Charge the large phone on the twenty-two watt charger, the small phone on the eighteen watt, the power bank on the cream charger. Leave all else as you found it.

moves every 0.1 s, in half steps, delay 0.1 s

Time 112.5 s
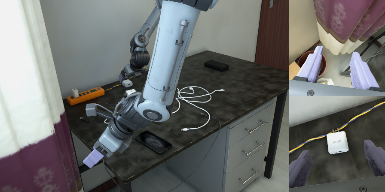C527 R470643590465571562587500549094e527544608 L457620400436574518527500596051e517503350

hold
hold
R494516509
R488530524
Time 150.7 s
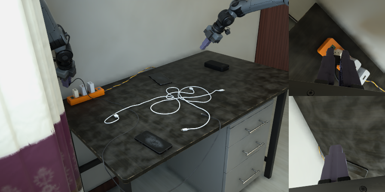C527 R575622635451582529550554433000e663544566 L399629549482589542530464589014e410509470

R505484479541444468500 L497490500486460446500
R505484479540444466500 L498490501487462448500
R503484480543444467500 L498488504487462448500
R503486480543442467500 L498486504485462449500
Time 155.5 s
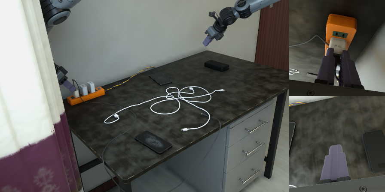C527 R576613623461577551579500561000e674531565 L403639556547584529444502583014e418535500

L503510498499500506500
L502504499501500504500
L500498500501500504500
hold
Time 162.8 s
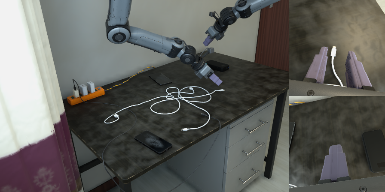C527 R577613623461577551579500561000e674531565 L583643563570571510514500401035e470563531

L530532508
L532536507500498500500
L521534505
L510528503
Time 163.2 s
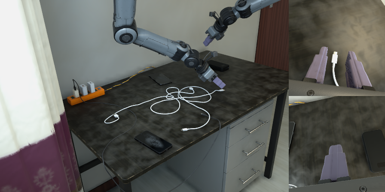C527 R577613623461577551579500561000e674531565 L589650564570571511515500401035e479565531

L501520502
L500512500
L500508500
hold
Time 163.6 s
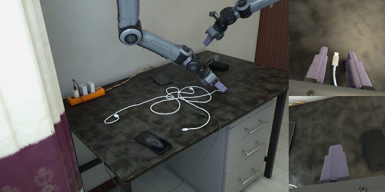C527 R577613623461577551579500561000e674531565 L589654565570571511515500401035e482565531

hold
L500502500500500500465
hold
hold
hold
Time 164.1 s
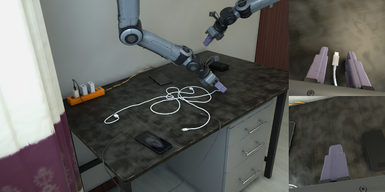C527 R577613623461577551579500561000e674531565 L589654565570571511515500401027e482565531

hold
hold
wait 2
L497482500
L493460500
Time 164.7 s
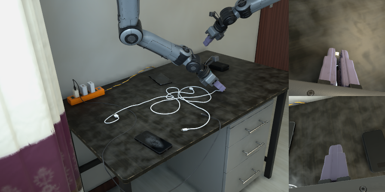C527 R577613623461577551579500561000e674531565 L589654565570571511515500401010e482565531

L493432500
L498414501
L500422500
L500444500
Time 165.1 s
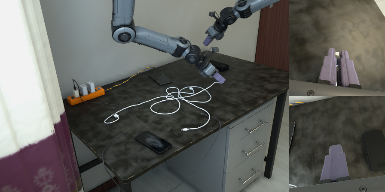C527 R577613623461577551579500561000e674531565 L588638565570571511515500401010e472562533

L500468500
L503484500
L503494500
L502498499
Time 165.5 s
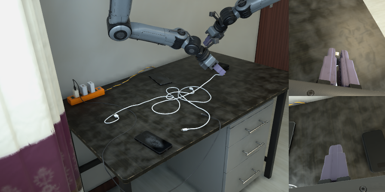C527 R577613623461577551579500561000e674531565 L588632565570571511515500401010e470561534

hold
hold
L500500500 B500500501
B497502506
B491507515
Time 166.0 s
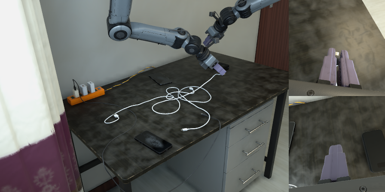C527 R576613623461577551579500561000e673531565 L588632564570571511515500401010e470561533

B485513525
B479518535
B473522545
B467526554
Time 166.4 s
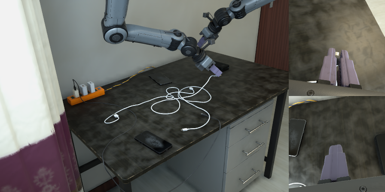C527 R562613616457577547574500568000e662531566 L579632559568571517524500403010e463561514

B463529561
B459532567
B456534571
B454535575
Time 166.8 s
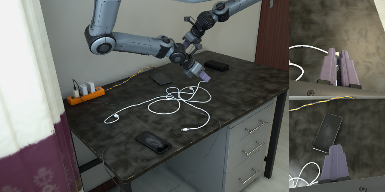C527 R533613595448577538559500581000e639531566 L560632542564571530542500409010e455561474

B453536577
B453536578
B453536577
B454535574
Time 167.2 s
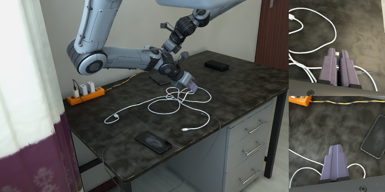C527 R503613562441577525538500592000e613531559 L542632517555571544563500422010e456561426

B457533570
B461531565
B465528559
B469524551
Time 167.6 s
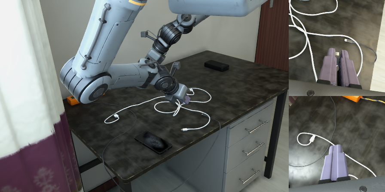C527 R485613528437577512518500598000e593531549 L532632492545571555578500437010e467561387

B474520543
B480516533
B487512523
B493506513
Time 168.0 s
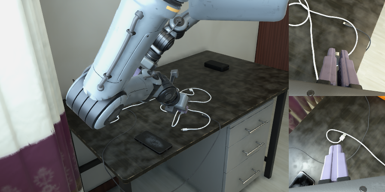C527 R478613508436577504507500600000e585531543 L529632478538571560584500446010e474561370

hold
hold
hold
hold
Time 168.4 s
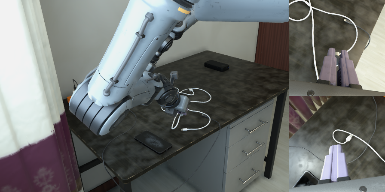C527 R477613505436577503504500600000e583531542 L529632476537571560586500448010e476561366

hold
hold
hold
L475498489500490500500
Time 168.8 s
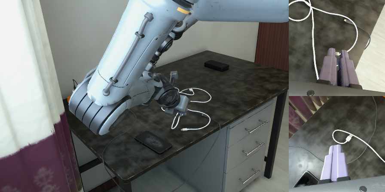C527 R477613505436577503504500600000e583531542 L529632476537571560586500448010e476561366

L447496474500478500500
L417494456500466500500
L394492448500456500500
L386492444500452500500
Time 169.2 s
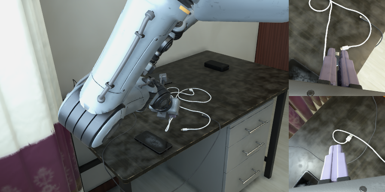C527 R477613504436577503504500600000e583531541 L512631467521571567596500470010e473560351

L387496439500452500500
L395504430500454500500
R502502496500498500500 L404514421501456502500
R508516480500490500500 L419528411501460502500
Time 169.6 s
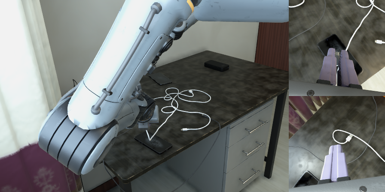C527 R477613504436577502504500600000e583531541 L488631452496571570600500505010e474557331

R517532458502478499500 L439540406500460500500
R530550432500466497500 L489546412500456500500
R539566413500456497500 L540550429501452502500
R544572407502452499500 L583546455501454502500
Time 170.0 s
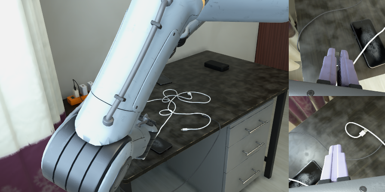C527 R482623490438578487479500598000e583535539 L484641433474571566593499538010e485559319

R543570405502452499500 L602536481498460501500
R541570406500450497500 L595528508498470501500
R539568410499452498500 L579524527500478500500
R532554428499462498500 L561520537500484500500
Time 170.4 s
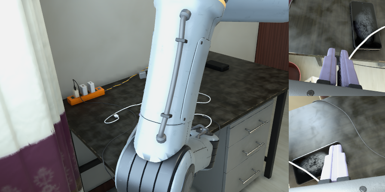C527 R491637472447578468448499586000e581542535 L502647432460571558582500557010e501568325

R524538448500472497500 L551518540500488500500
R515522469502484499500 L545516542500490500500
R508512484500492500500 L541516540500490500500
L531512527500492500500
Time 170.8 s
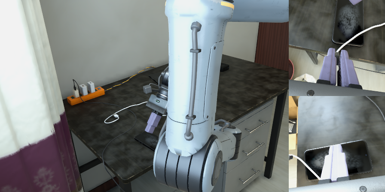C527 R495645461454579459433500575000e577548530 L514652441454570554575500566010e517575341

L515506514
hold
L500500500
hold
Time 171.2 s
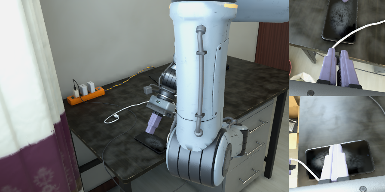C527 R495645461454579459433500574000e577548530 L516653443453570553574500567010e520575343

hold
hold
R523504491
R550506481
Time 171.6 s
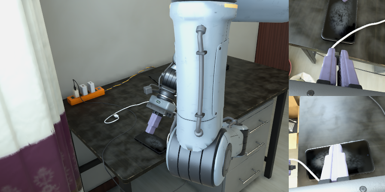C527 R497645461454579459433500574000e578548530 L516653443453570553574500567010e520575343

R571508476
R576510475
R559518480
R538528485
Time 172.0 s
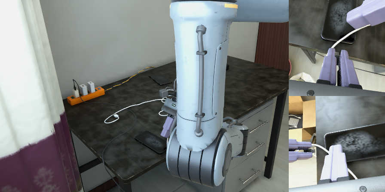C527 R512648456454579459433500574000e585547529 L516653443453570553574500567010e520575343

R507526493
R484518499
R465510503
R460504502
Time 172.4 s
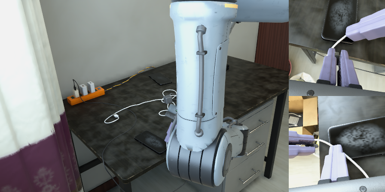C527 R510652455454579459433500575000e584550527 L516653443453570553574500567010e520575343

R457500502
R456498500
R457500499
R462500498
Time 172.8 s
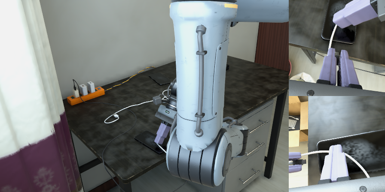C527 R502652455454579459433500575000e579552526 L516653443453570553574500567010e520575343

R480506500
R498512501
R508516501
R513520501
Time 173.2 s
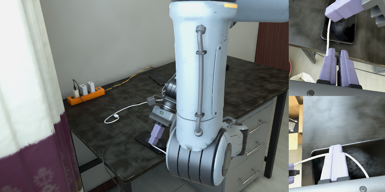C527 R498653455453578458433500575000e576553525 L516653443453570553574500567010e520575343

hold
hold
hold
L493504507499504498500
L486508518496508498500
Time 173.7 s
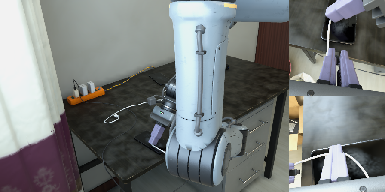C527 R498653455452577458433499575000e577554525 L516653443453571553575500566010e519575343

L484506516496508498500
L493502510499506498500
L496502505
L500502503
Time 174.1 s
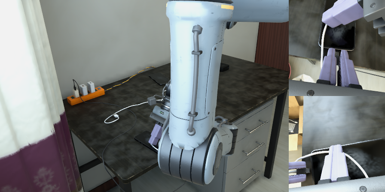C527 R498653455452577458433499575000e577554525 L513654447456572554578500563010e516575344

L500500500
L498500497
L495500496
L495500496
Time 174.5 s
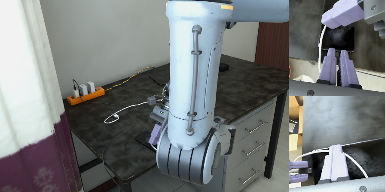C527 R498653455452577458433499575000e577554525 L512654447457572554578500562010e515575344

L498500497500496500500
L496500498500492500500
L497500500500492500500
L497500502500492500500
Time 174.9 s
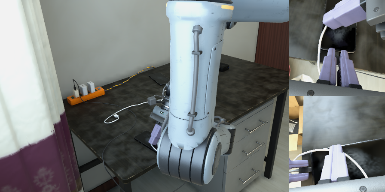C527 R498653455452577458433499575000e577554525 L512654447456572553576499565010e517575345

L496500505500494503500
L496500505501496502500
L496500505
hold
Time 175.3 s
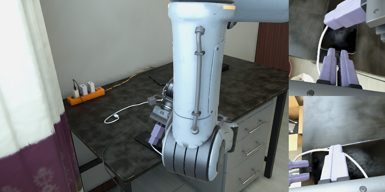C527 R498653455452577458433499575000e577553525 L512654447454572551574500567010e518575346

hold
R516522498 L491498511501498502500
R519524496 L484498516502498503500
R523524494 L480496520505498504500
R526526491 L476494522
